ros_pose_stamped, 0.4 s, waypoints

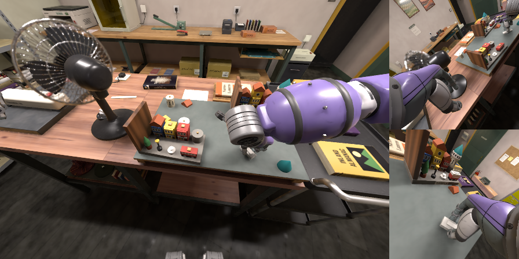R 393 -195 69, 1 -2 -100, 46 -89 2, 20, tips 15 28 124, 23 63 126, 6 63 125, -10 41 64. L 330 430 283, 0 0 -100, -87 49 0, 29, tips 15 -24 124, 24 -68 125, 6 -70 125, -10 -40 66. Base. Head 0 49. Camera 141 0 465, 66 0 -75, 0 -100 0
right_pose: {position: {x: 0.3932, y: -0.1951, z: 0.0695}, orientation: {x: 0.972, y: 0.234, z: 0.002, w: 0.012}}
right_gripper: {position: 0.0201}
right_thumb: {thumb_x: 0.0149, thumb_y: 0.0279, thumb_z: 0.1243}
right_index: {index_x: 0.0233, index_y: 0.0627, index_z: 0.1256}
right_middle: {middle_x: 0.0059, middle_y: 0.0634, middle_z: 0.1252}
right_ring: {ring_x: -0.0099, ring_y: 0.0405, ring_z: 0.0635}
left_pose: {position: {x: 0.3304, y: 0.4303, z: 0.2830}, orientation: {x: -0.506, y: 0.862, z: 0.000, w: 0.001}}
left_gripper: {position: 0.0295}
left_thumb: {thumb_x: 0.0151, thumb_y: -0.0245, thumb_z: 0.1244}
left_index: {index_x: 0.0236, index_y: -0.0683, index_z: 0.1253}
left_middle: {middle_x: 0.0060, middle_y: -0.0695, middle_z: 0.1255}
left_ring: {ring_x: -0.0098, ring_y: -0.0400, ring_z: 0.0659}
base: {forward: 0.0000, left: 0.0000, turn_left: 0.000}
head: {pan: -0.002, tilt: 0.849}

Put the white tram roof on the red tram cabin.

right_pose: {position: {x: 0.3885, y: -0.1273, z: 0.0963}, orientation: {x: 0.929, y: 0.369, z: 0.005, w: 0.012}}
right_gripper: {position: 0.0051}
right_thumb: {thumb_x: 0.0166, thumb_y: 0.0462, thumb_z: 0.1192}
right_index: {index_x: 0.0223, index_y: 0.0517, index_z: 0.1226}
right_middle: {middle_x: 0.0056, middle_y: 0.0555, middle_z: 0.1220}
right_ring: {ring_x: -0.0099, ring_y: 0.0405, ring_z: 0.0590}
left_pose: {position: {x: 0.3306, y: 0.4305, z: 0.2825}, orientation: {x: -0.506, y: 0.862, z: 0.000, w: 0.001}}
left_gripper: {position: 0.0294}
left_thumb: {thumb_x: 0.0149, thumb_y: -0.0242, thumb_z: 0.1244}
left_index: {index_x: 0.0240, index_y: -0.0686, index_z: 0.1253}
left_middle: {middle_x: 0.0059, middle_y: -0.0703, middle_z: 0.1255}
left_ring: {ring_x: -0.0098, ring_y: -0.0400, ring_z: 0.0660}
